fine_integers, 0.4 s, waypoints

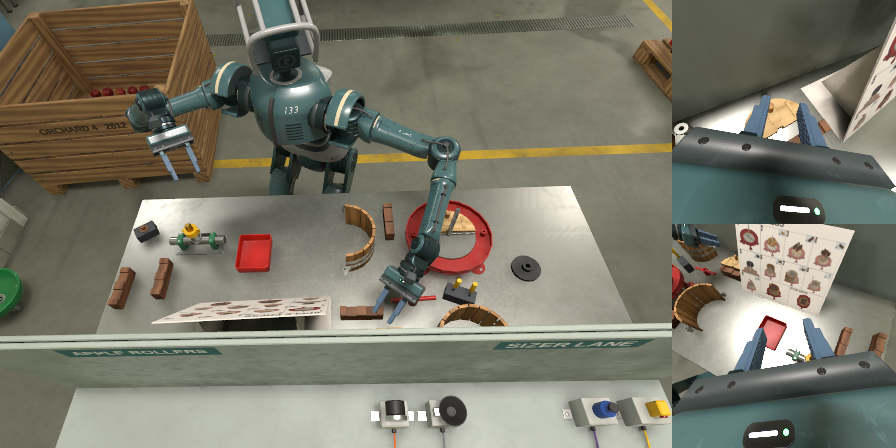R 452 -99 353, 47 62 -63, 85 -52 12, 52. L 545 531 146, 81 -22 -54, -25 -97 1, 38. Base. Camera 892 594 1116, -48 -26 -84, -41 91 -5
45211,-9869,35315,-22169,-13250,-11393,5163,54458,53148,14606,26273,-3289,14264,3796,0,0,0

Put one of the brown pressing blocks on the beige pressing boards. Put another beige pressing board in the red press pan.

50934,-14706,28903,-23283,-11477,-11822,5163,57749,54476,11916,25137,-5607,13770,3796,-1,-4,1
